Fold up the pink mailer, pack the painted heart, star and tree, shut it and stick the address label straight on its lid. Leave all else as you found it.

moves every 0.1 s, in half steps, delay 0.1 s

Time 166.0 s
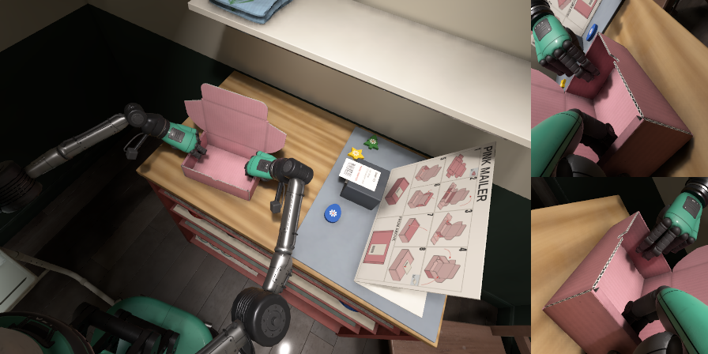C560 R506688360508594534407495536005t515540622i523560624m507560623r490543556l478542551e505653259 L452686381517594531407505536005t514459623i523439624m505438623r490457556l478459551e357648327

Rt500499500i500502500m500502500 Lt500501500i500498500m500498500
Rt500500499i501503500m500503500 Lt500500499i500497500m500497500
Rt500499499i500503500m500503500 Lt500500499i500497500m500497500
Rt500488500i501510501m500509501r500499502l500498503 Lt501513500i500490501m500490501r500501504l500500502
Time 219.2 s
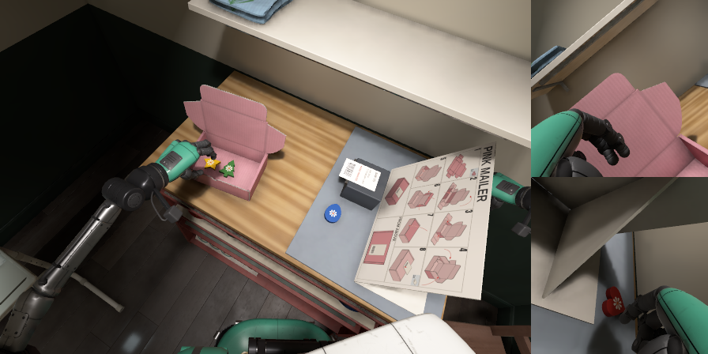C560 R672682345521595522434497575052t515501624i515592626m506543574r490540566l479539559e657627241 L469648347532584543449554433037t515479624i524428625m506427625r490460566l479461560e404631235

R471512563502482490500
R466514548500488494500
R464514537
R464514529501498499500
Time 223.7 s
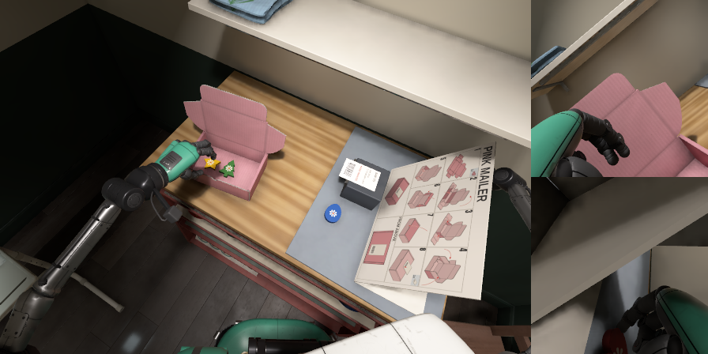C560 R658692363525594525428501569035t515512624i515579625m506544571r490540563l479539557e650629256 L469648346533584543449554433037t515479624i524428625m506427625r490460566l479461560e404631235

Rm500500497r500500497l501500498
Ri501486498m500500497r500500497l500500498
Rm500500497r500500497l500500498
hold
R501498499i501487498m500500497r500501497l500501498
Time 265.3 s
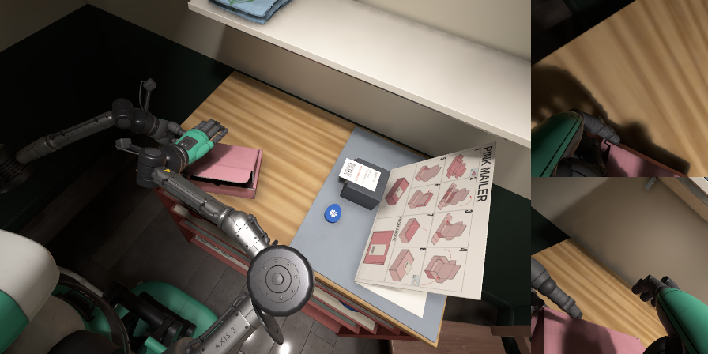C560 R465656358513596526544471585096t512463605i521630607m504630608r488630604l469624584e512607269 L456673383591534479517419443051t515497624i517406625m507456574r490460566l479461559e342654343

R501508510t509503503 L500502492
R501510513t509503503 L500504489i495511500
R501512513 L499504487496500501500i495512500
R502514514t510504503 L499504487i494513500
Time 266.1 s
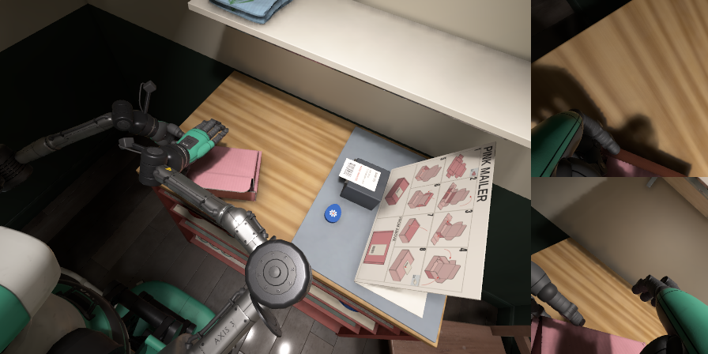C560 R465658361514596526545470584096t523466608i521630607m504630608r488630604l469624584e511608270 L456673382591534478517419444045t515497624i513418625m507456574r490460566l479461559e341654343

Rt499500500 L501498499i499498500
Rt498499499 Li499497500
Rt497499499 Li500495500
Rt496498499 Li502494500
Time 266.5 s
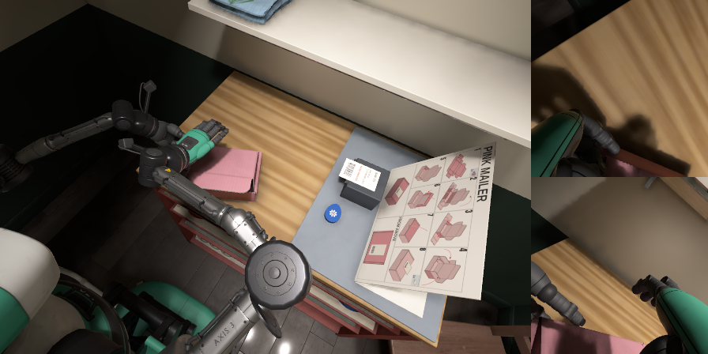C560 R465658361514595527545470584096t522465607i521630607m504630608r488630604l469624584e511608270 L456673382591534478517419445047t515497624i512414625m507456574r490460566l479461559e341654343

R497506497504496499500t494498499 L500500497507498499500
R493518490511490495500t494498499 L502502490521496496500i502497500
R492528483516488491500t494499499e512506489 L500506486533500494500
R493532481519492491500t495500499 L498510483537508493500
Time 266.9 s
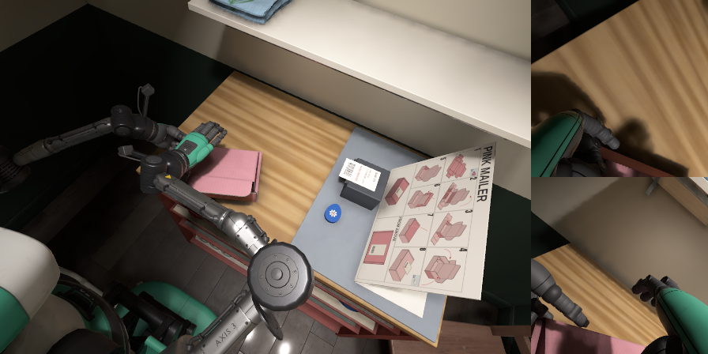C560 R464661359516593534539463584096t516463606i521630607m504630608r488630604l469624584e513609269 L456674380592535484516427434049t515497624i515410626m507456574r490460566l479461559e338655341

R495532483519498491500t496500499 L495512486538512491500
R498534486517500492500 L495514489538514491500
R498528489516500493500 L495514491540514493500
R497522491511500495500 L495514491538514494500
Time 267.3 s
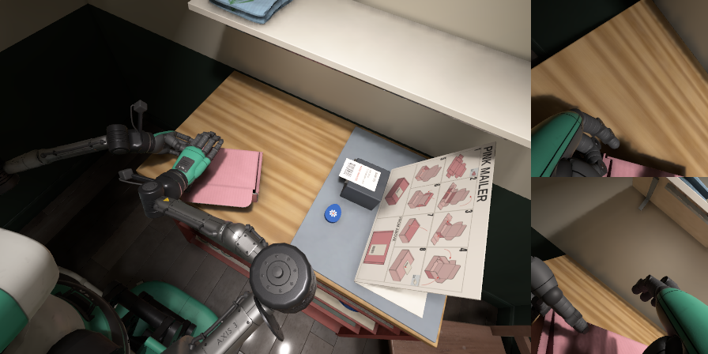C560 R463667356520587545536450579096t513463605i521630607m504630608r488630604l469624584e513613270 L455677378593534485505448415049t515497624i515410626m507456574r490460566l479461559e332657338

R499514496507500496500t499500500 L495514491538516494500
R499508499504500499500 L493514493538514494500
Rt500501500 L495514494537514493500
Rt501500500 L495512494533512494500
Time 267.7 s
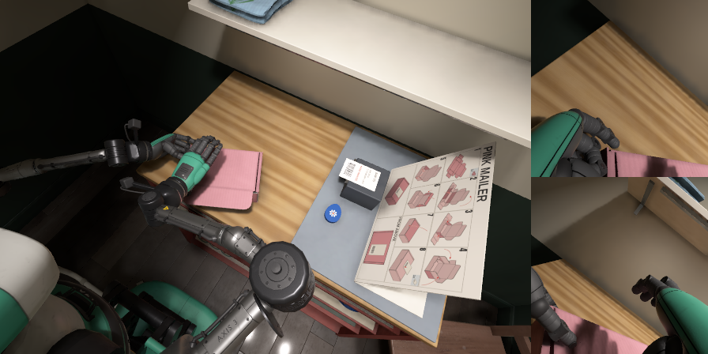C560 R463669356521585548536447577096t513463605i521630607m504630608r488630604l469624584e513615270 L454679376593534485493474404049t517497624i515410626m507456574r490460566l479461559e327659334

R503502494503500497500t501500499 L496510496526510495500
R509506486507500496500t501500500 L497508497514506498500t495500500
R510514485509500497500t501500501 L497508497
R506524495507500496500e498510504 Lt490502500
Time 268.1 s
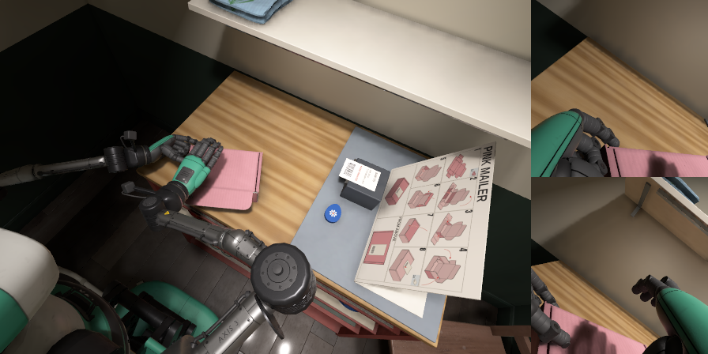C560 R464670354523583552534443575096t515464606i521630607m504630608r488630604l469624584e514616269 L454680376593534484488486402047t524495625i515410626m507456574r490460566l479461559e326661332

R503532506506500497500e494512511 L499506496t488503499
R501536513506500497500 Lt486504499e497498500
R504538519507500496500 L500508497t485505499
R505534523 L500508500501500501500t484506499
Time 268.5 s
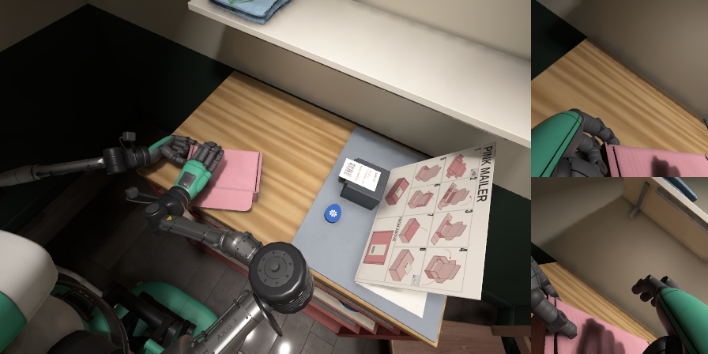C560 R464675355524580554534441573096t514463605i521630607m504630608r488630604l469624584e513618272 L453680375593534484488486402046t523494625i515410626m507456574r490460566l479461559e325660332

R505528520504500496500 Lt482506499
R507524516t502501502 Lt481507498
R508522514507502496500t503501503 Lt481507498
Rt503502503 Lt480507497
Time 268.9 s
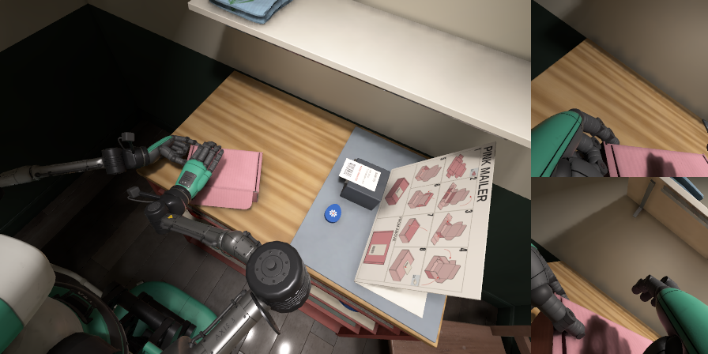C560 R464676357523581553533442574096t513463605i521630607m504630608r488630604l469624584e512619272 L453679374593534485488487402047t522495625i515409625m507456574r490460566l479461559e325660332

Rt504502503 Lt479507497
Lt478507497
Rt505502503 Lt478507497
R507518513t505503504 Lt477508496
R507514516t505503504 L500516500t476508496
R508510517t506503504 Lt476508496
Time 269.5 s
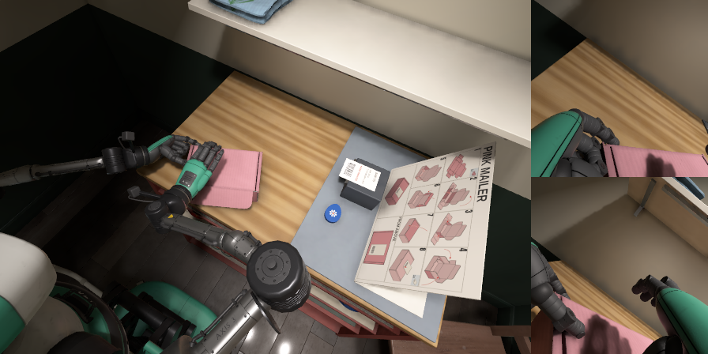C560 R464677357523582553533442575096t513463605i521630607m504630608r488630604l469624584e512619272 L453679375593533485489486402048t520496624i515409625m507456574r490460566l479461559e325660332

R509508522 Lt475507496
R509508524 L500518500t474508495
R509510527 L501518499t474506495
R506510524t507504504 Lt490499500i501505501
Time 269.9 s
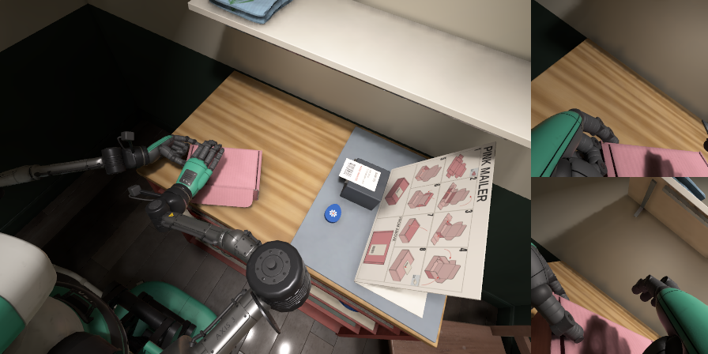C560 R464676358524581553532442574096t513462605i521630607m504630608r488630604l469624584e512619273 L453678374593533485489486402053t518499624i515406625m507456574r490460566l479461559e325660332

Lt496491501i501512501m500500498r500500498l500500498
Rt509504504 Lt497484501i501520501m500500497r500500497l501500497
L504516499t496480500i500524501m500500497
Lm500500497r500500497l501499497
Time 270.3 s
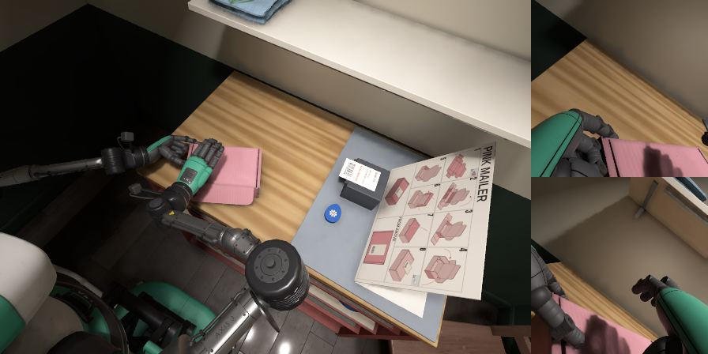C560 R464676359524581553532442575096t512463605i521630607m504630608r488630604l469624584e512619273 L453679374593534485488487402051t522496625i516404625m507456572r490460564l479461557e325660332

Rt510504504 Lt494488500i500521501m500500497r500500497
Lt492497500i499516501m500500497l500500498
R507506510509500497500t511504504 L504514499t492502500i499511501m500500497r500500497l500500498
R507498502510496499500 L504514504t492505500i499510501m500500497
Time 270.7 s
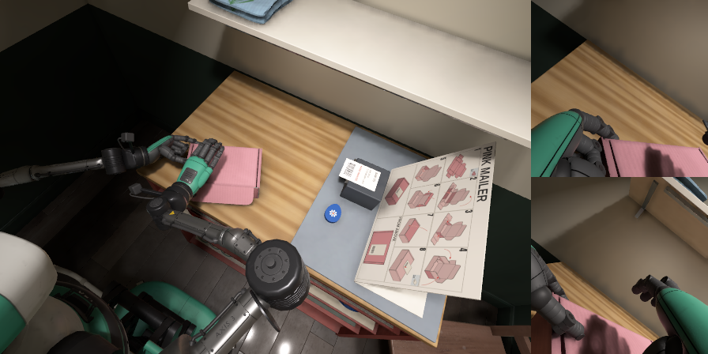C560 R464676359524581553532442575096t513463605i521630607m504630608r488630604l469624584e512619272 L453679375593534485489488401043t524488625i516405625m507456568r490460561l479460555e325660332

R506490492510494499500 L504512507t491505500i499508501r499499499l500499499
R503482486e506486489 L504510507t491505500i499506501m500499500l500499501
R499476479 L504506507t491504500i499503500m500500502r500499502l500500502
R498472469506502497500t502504503 L503502506m500500503r500500503
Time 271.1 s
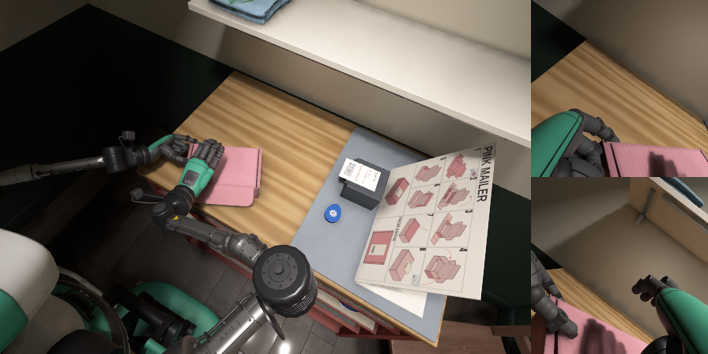C560 R465673356522579557528439574096t522464606i521630607m504630608r488630604l469624584e515616269 L453680376593534484488487402047t524494625i515409626m507456566r490459559l479460554e325660333

R500466462506502497500 L501498504491492503500t492499500i500504500l500501502
R504462458507502499500t494499499 L501496504479482504500t493496500i500504501r500499500l501500500
R507460455509500497500t493497498 L503494506469478505500t495496500m500500499r500499499
R508458454507500496500t494497498e515476467 L503492506466482505500t498498500i500501500m500500499
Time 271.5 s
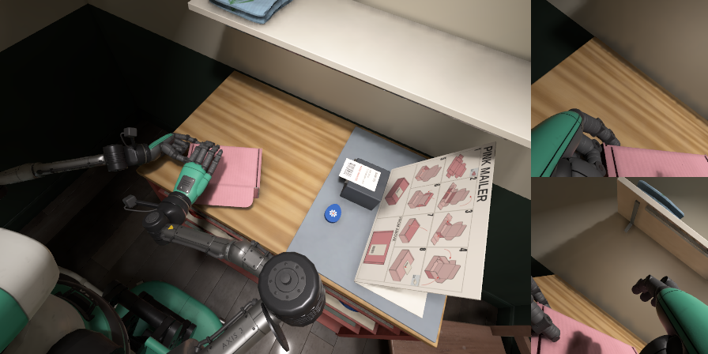C560 R465666348523577560528436571096t520466608i521630607m504630608r488630604l469624584e518614263 L454679377593534488496477403045t516494625i515413626m507456569r490459561l479460555e327660333

R508468465506500497500t497498498 L504490504464486506500m499500500
R503484483 L505488506464486506500m500500501r500500501l500500501
R502498496 L507490507466486505500t499501500i500499500e522490520
L505490509465488503500i500498500m500500502
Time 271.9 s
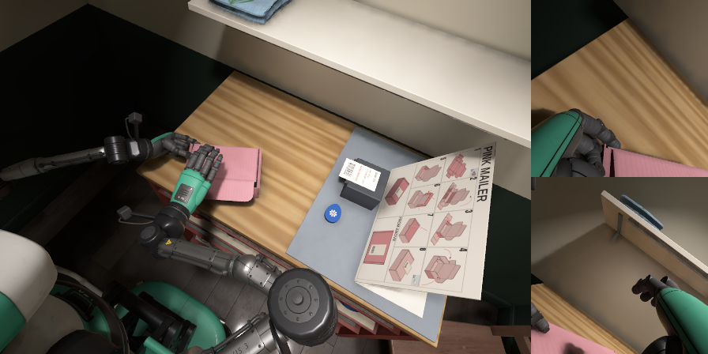C560 R466660342524574563527433569096t516464606i521630607m504630608r488630604l469624584e520611259 L454677378593535490508452412044t516493625i515413626m506456569r490459561l479460555e332658337

L505490509466488505500t500504499i500496499m500500505r500500502l500500502
L505488506472490505500
L503494503480492502500i500498500r500500502
L501498501t500501500r500500502l500500502
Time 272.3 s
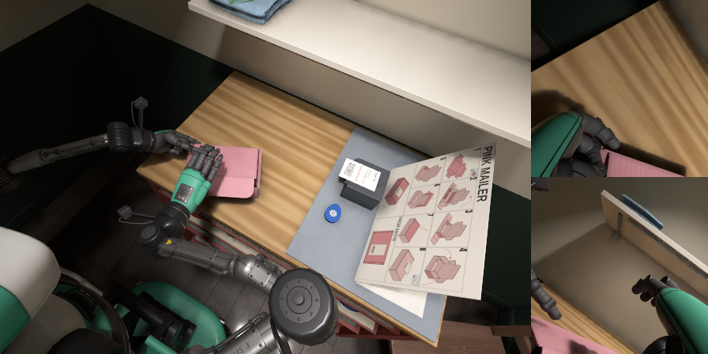C560 R467660342524574563527433569096t515464606i521630607m504630608r488630604l469624584e520611259 L456675380593534489516434426049t515497624i515410625m506456573r490459563l479460557e336657340

hold
L500500500500500500500r500501501
L499498499r500501501l500501501
R500502500 L499496499
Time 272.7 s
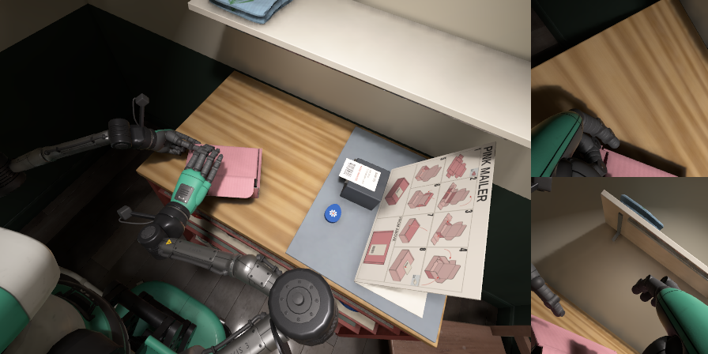C560 R467660342524574563527433569096t515464606i521630607m504630608r488630604l469624584e520611259 L456674380593534490517432428050t515497624i515409626m506456574r490459565l478460559e336657340

hold
hold
R494504508496492501500 L486498502507508499500
R491510517493482501500 L472498505514516498500
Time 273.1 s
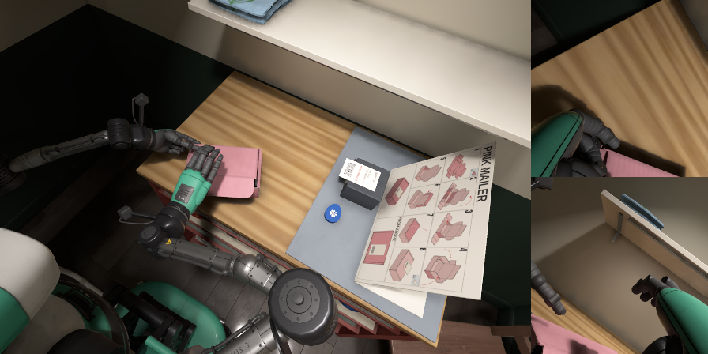C560 R466661343522575562526434570096t515464606i521630607m504630608r488630604l469624584e520611259 L455674380593534488515434427050t515497624i515409626m506456574r490460566l478461560e335657339

R488510519493478501500 L466500505520520498500
R487510518493478501500 L469502502524522496500
R487510518491480503500 L476506501527522494500
R488510517491480503500e502492490 L484510498531522492500
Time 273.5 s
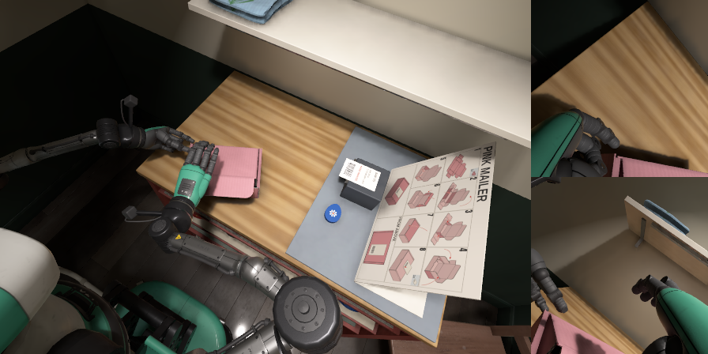C560 R463664347512579560515439578096t515464606i521630607m504630608r488630604l469624584e522612256 L448674381592534480501447415050t515497624i515409626m506456574r490460566l478461560e326655336

R493506513496486501500 L495512494531520492500
L503514492531516492500
L507518490529512492500
L509514492526512492500
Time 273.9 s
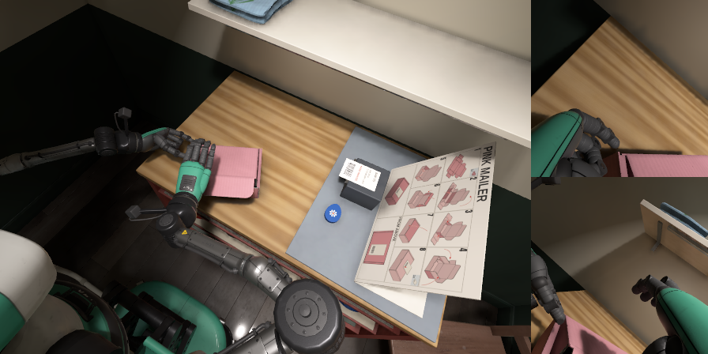C560 R462665348508580559510440580096t515464606i521630607m504630608r488630604l469624584e522611255 L448677379591535477488469406050t515497624i515409626m506456574r490460566l478461560e323655333

L509512492520508495500
L506510495516506496500
L504510496511504495500
L502512496509504497500
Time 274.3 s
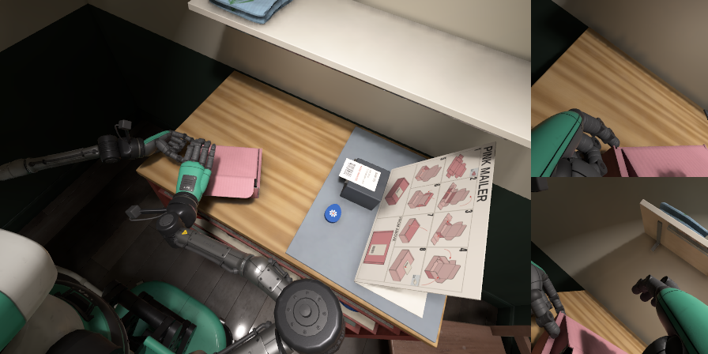C560 R462664348508580559510440579096t515464606i521630607m504630608r488630604l469624584e522611255 L450679378591534476482481404050t519498624i515409626m506456574r490460566l478461560e323657332

L502510496t496499500
L503508497503500500500t493500500
Lt492500500
L501506499t490500500
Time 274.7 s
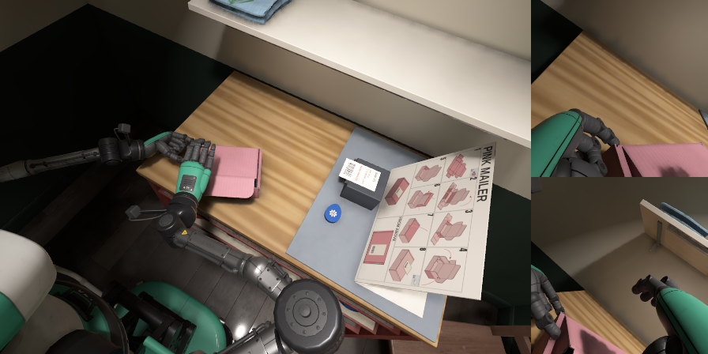C560 R462665348508580559510440579096t515464606i521630607m504630608r488630604l469624584e522611255 L450680377591533476480484403050t521497625i515409626m506456574r490460566l478461560e323658332

Lt489500500
Lt488500500
Lt487500499
R501500501 Lt486500499
Lt486500499
Lt485500499
Lt484500499
Lt484500498
R501502504 Lt483500498
R502504511
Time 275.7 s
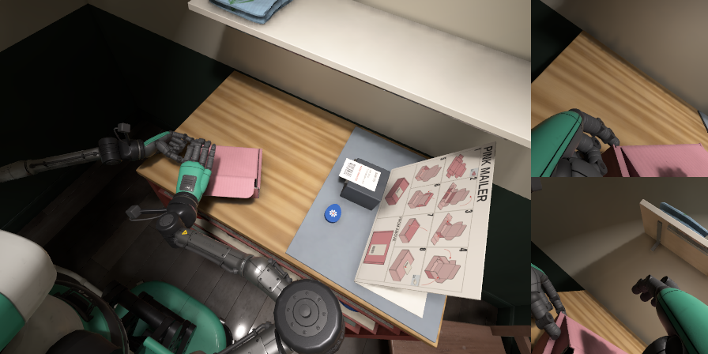C560 R462665348508580559510440579096t515464606i521630607m504630608r488630604l469624584e522611255 L450679377591533476480483403050t519497624i515409626m506456574r490460566l478461560e323658332

R505506517 Lt483500498
R504504519 L500512497t482500498
R502504523 L502512496
R501504524t499501501 L500512494t482500498
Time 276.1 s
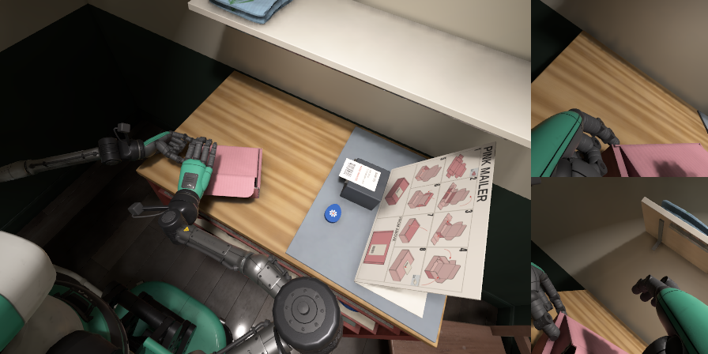C560 R462666351508580559510440580096t516463605i521630607m504630608r488630604l469624584e521612257 L450679377591533476480483403049t518496624i515409626m506456574r490460566l478461560e323658332

R501502524500500500500 L500514494t481501498
R501502524 L500514494i500503500
R501502524500500500500t500501501 L500514494
R502502526 Lt480503497i500505500
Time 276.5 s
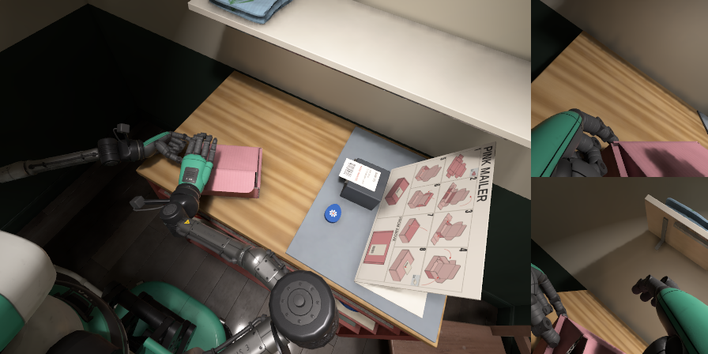C560 R462666355508581558510441580096t514463606i521630607m504630608r488630604l469624584e520612260 L450679377591533476481483403049t517494624i515406625m506456574r490460566l478461560e323658331

R502502520 Lt480504497i500506500
R502500511501500501500 L500516494t480505497i500507500
Rt501501501
Lt480505497i500507501
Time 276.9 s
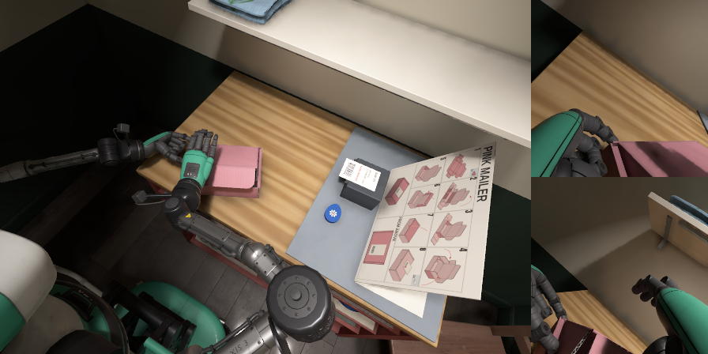C560 R462667358507581558510442581096t514464606i521630607m504630608r488630604l469624584e520612260 L450679377591533476481483403049t517495624i515407624m506456574r490460566l478461560e323658331

R500500503 Li501507501
Lt481505497i501508501
L502514493t481506497i501508501
R501500510e497498506 L502514493
R502498520504502499500t502501501e493498513 L502514496t481505497i501508501
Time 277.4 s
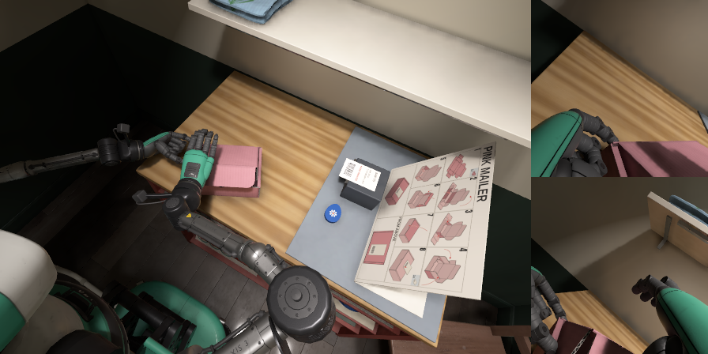C560 R462667358507581558510442581096t514464606i521630607m504630608r488630604l469624584e520612261 L450679377591533476481483403050t517497624i515408625m506456574r490460566l478461560e323658331

R503498527509502497500e491506517 Lt481504497i501509501
R502494528511502498500e491508517 Lt481502497
R502500526510502499500 L500514494t482501498
R502498526510502499500 Lt482500498
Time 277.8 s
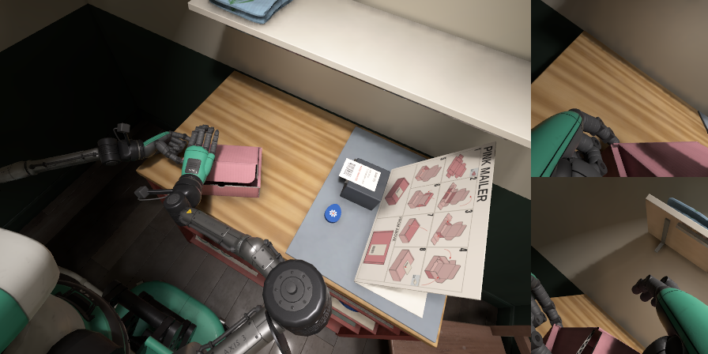C560 R463666363509578562510438578096t515464606i521630607m504630608r488630604l469624584e518613264 L450679377591533476481483403051t517498624i515409625m506456574r490460566l478461560e323658332

R504498513508504500500 Lt482500498i500508501
R503494489503504500500
R502490470499504501500 L502514496t482500497
R501486463496504501500 Lt482499498
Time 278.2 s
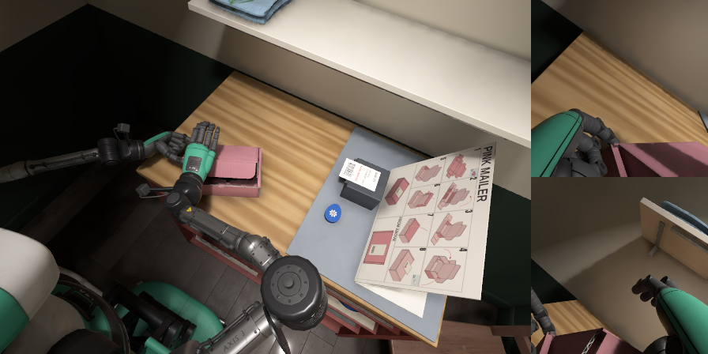C560 R463665363510576564512435576096t516464606i521630607m504630608r488630604l469624584e519614263 L450679377591533476481483403050t517498624i515410626m506456574r490460566l478461560e323658332

R500482465496504501500e505476482 L500514497
R501476469494504500500t500501501e505474482 Lt483498498i501506501
R502466482494502500500e503474483 L501514499e500502503
R500466497e502482487 Lt484497498i501504500
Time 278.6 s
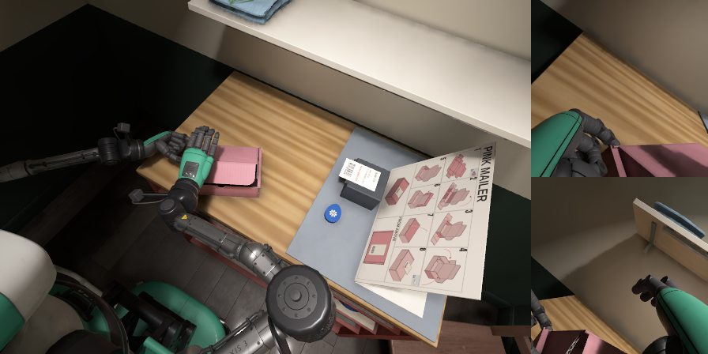C560 R464661356511579561514438577096t516464607i521630607m504630608r488630604l469624584e520610259 L450679377592533476481483403050t517498624i515411626m506456574r490460566l478461560e323658332

R502456514499500501500t499500500e496476493 L501512499
R502470523e490480504 Lt484495499i500502500
R502478523t499500500e493484504 Li500502500
R500492514e494494505 Lt484495499i500502500
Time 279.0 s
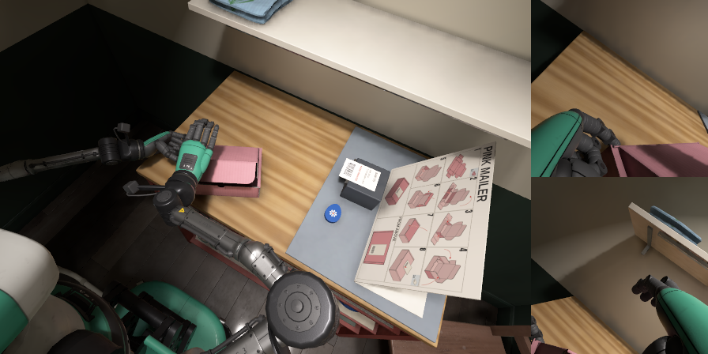C560 R464653359511580559515440578096t515464606i521630607m504630608r488630604l469624584e518605259 L450679377591533476481483403050t517498624i515411626m506456574r490460566l478461560e323657332

Re498504504 Li500502500
R503500503 Lt485495499
hold
Li500501500
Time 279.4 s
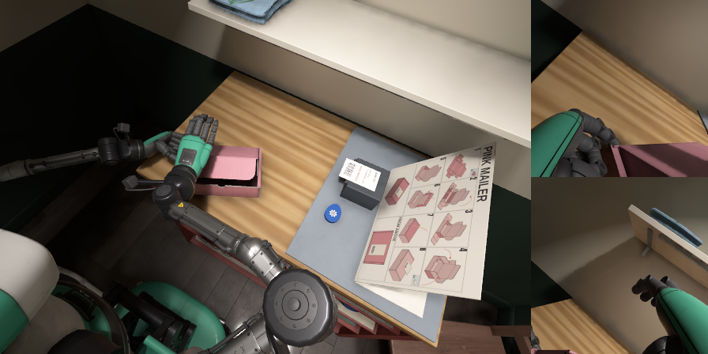C560 R464653359511580559515440578096t515464606i521630607m504630608r488630604l469624584e518605259 L450679377591533476480483403049t517498624i515411626m506456574r490460566l478461560e323657332

R500500494
R499498482
R501486480 Lt486495499
R502472490
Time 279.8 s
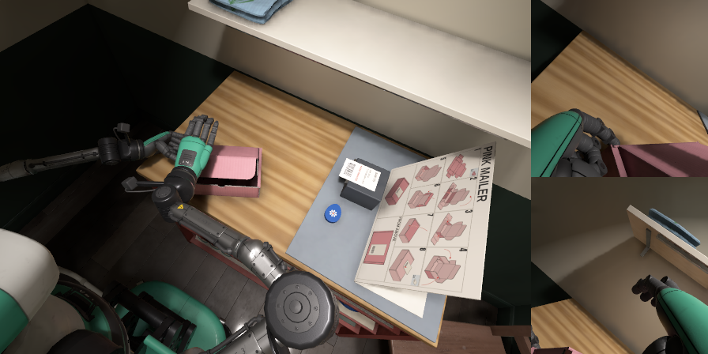C560 R463652357511580559515440578096t515464606i521630607m504630608r488630604l469624584e519605257 L450679377591533476480483403050t517498624i515410626m506456574r490460566l478461560e323657332

R501468510 Li499501500
R502474528e487484510 Li499500500
R501484530
R501494516
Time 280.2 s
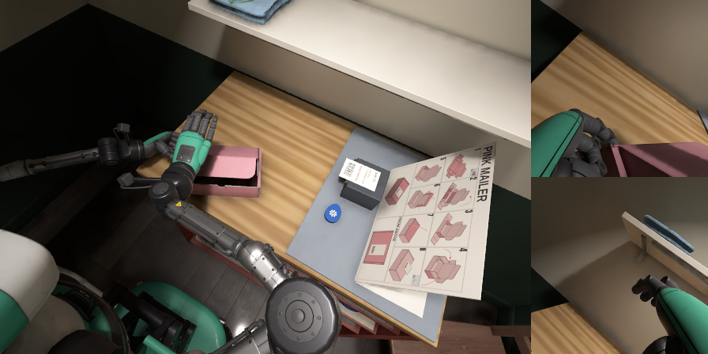C560 R464646360511580560515439578096t515464606i521630607m504630608r488630604l469624584e518602257 L450679377591533476480483403050t517497624i515410626m506456574r490460566l478461560e323657332

hold
Lt486495499
Lt487495499
Li501500500
Lt487496499
R503502503
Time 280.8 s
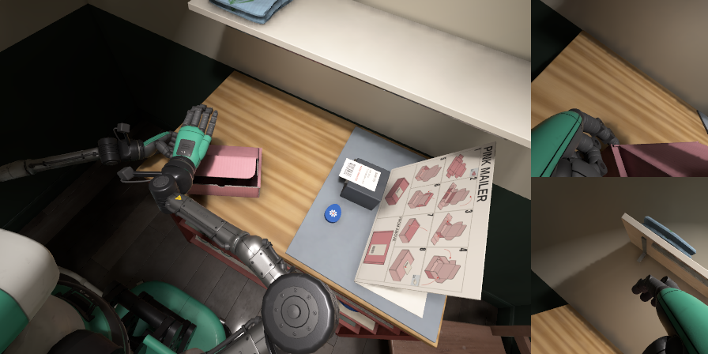C560 R464646361511580560515439578096t515464606i521630607m504630608r488630604l469624584e518602258 L450679377591533476480483403050t517497624i515409625m506456574r490460566l478461560e323657332

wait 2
Lt488496499
hold
R500500503
R501498510
R502496517
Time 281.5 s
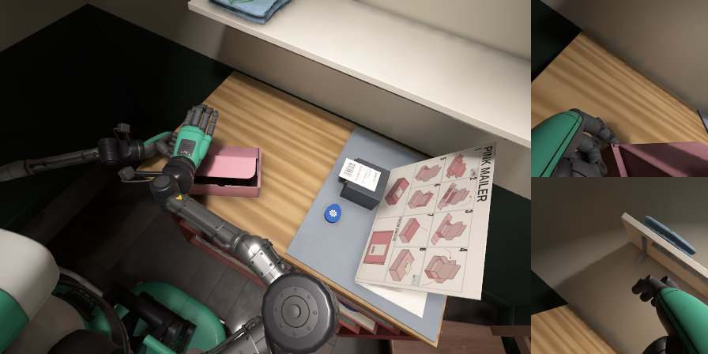C560 R464646361511580560515439578096t515464606i521630607m504630608r488630604l469624584e518602258 L450679377591533476480483403050t518497624i515409625m506456574r490460566l478461560e323657332

R502506514
R501520507
R501528499503500500500
R500532494504500499500e506514503
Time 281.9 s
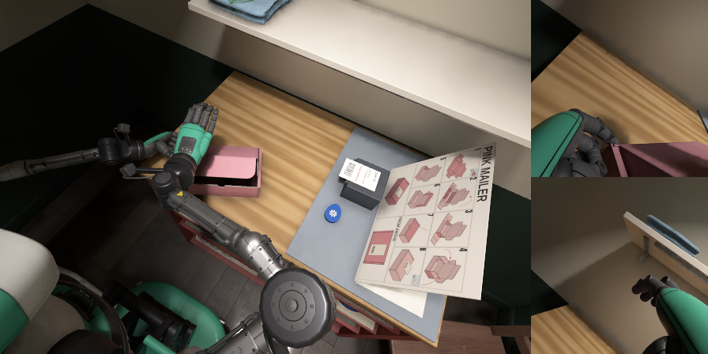C560 R464648363511580560515439578096t515464606i521630607m504630608r488630604l469624584e518605260 L450679377591533476480483403050t518497624i515409625m506456574r490460566l478461560e323657332

R502534496506500497500e503514506
R501532499507500499500 Lt488495499
R501532504510500499500 L501514499
R501526510513500499500 L501512499
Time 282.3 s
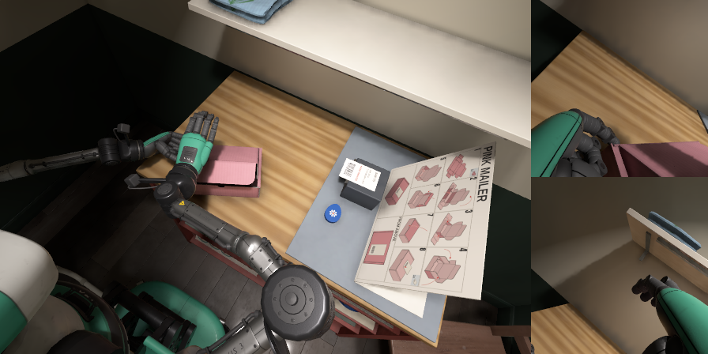C560 R464654362512577563514436575096t515464606i521630607m504630608r488630604l469624584e518609261 L450679377591533476480483403050t518497624i515409625m506456574r490460566l478461560e323657332

R502524514514500498500 Li499500500
R501520516514502498500 L501512499i499501500
R502516517514502498500
R502512517511500498500
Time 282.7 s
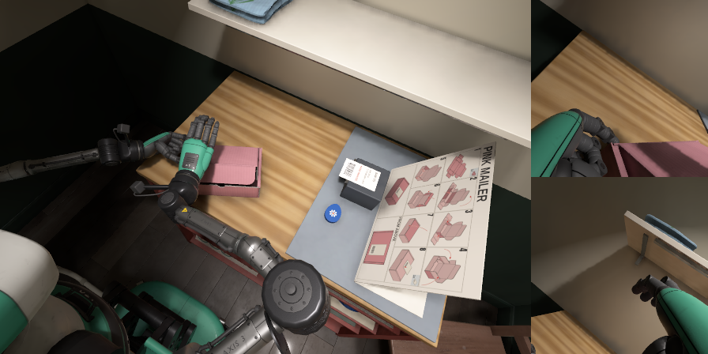C560 R464658364513570570513429569096t514463606i521630607m504630608r488630604l469624584e518614264 L450679376591533476480483403049t518496624i515408625m506456574r490460566l478461560e323658332

R502508511507500499500t501500500 Lt487497499i500502500
R503504509504500499500 Li500503500
Li500504500
Lt487498500
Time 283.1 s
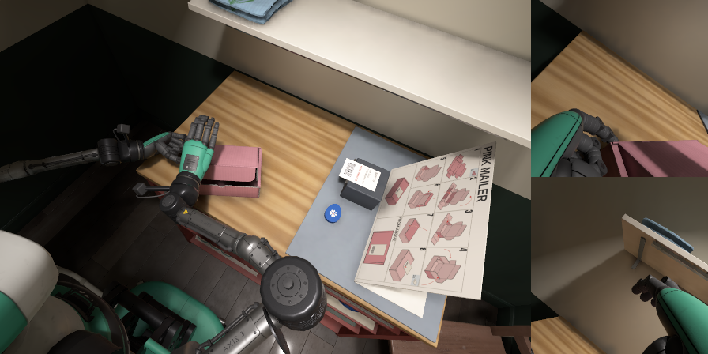C560 R464659365514568572512426567096t515463606i521630607m504630608r488630604l469624584e518615265 L450679376591533476480483403049t518496624i515407625m506456574r490460566l478461560e323658332

R503504506503500500500 Li500505501
R501510501507500499500 Li500505501
R502516496514500498500t501501500e500518506 Li500505501
R502516493517502498500e498520507 Lt487499499i500506501
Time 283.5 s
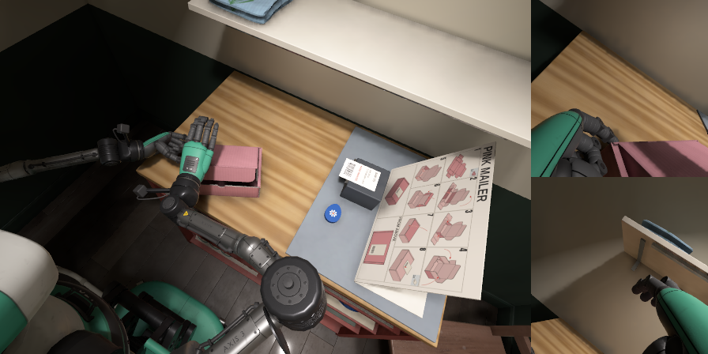C560 R464660364514565575511424564096t515463606i521630607m504630608r488630604l469624584e518617265 L450679376591533476480483403049t518496625i515408625m506456574r490460566l478461560e323658332

R500514494517502498500
R500514494514500498500
R500516494511500498500t501502502 Lt487499498i501506500
R502512496510500499500
